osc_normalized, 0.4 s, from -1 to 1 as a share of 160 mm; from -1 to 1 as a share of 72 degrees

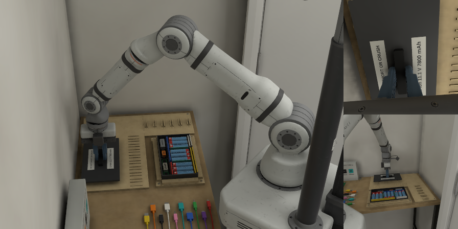R 631 194 29, 0 0 -100, -73 -68 0, 15. Base. Camera -361 1096 1102, 50 -65 -56, -79 -61 0

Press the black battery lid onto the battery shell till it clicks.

[-0.100, -0.089, 0.142, 0.000, 0.000, 0.000, 1.00, 0.000, 0.000, 0.000]
